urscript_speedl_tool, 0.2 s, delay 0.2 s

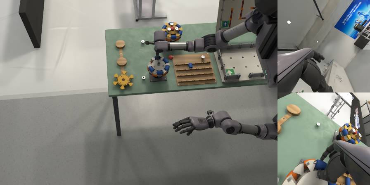R 152 1634 1262, 3 92 -40, 12 39 91, 17, tips 14 24 124, 22 68 126, 5 44 63, -12 42 56, -28 40 51. L 248 1461 641, -70 65 -31, 70 71 -7, 96, tips 15 12 123, 26 -105 124, 5 -106 125, -16 -106 122, -40 -102 103. Base. Camera 2556, 1 86 51, 100 -1 0

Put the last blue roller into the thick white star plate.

speedl(in_tool([-0.016, -0.046, -0.108, 0.00, 0.00, 0.00]), a=5) # right
rq_move(203) # right
set_thumb([0.001, -0.006, -0.001]) # right
set_index([0.000, 0.000, 0.000]) # right
set_middle([0.000, 0.000, 0.000]) # right
set_ring([0.000, 0.000, 0.000]) # right
set_little([0.000, 0.000, 0.000]) # right
speedl(in_tool([0.000, 0.000, 0.000, 0.00, 0.00, 0.00]), a=5) # left
rq_move(0) # left
set_thumb([0.000, 0.000, 0.000]) # left
set_index([0.000, 0.000, 0.000]) # left
set_middle([0.000, 0.000, 0.000]) # left
set_ring([0.000, 0.000, 0.000]) # left
set_little([0.000, 0.000, 0.000]) # left
set_base([0.000, 0.000, 0.00])
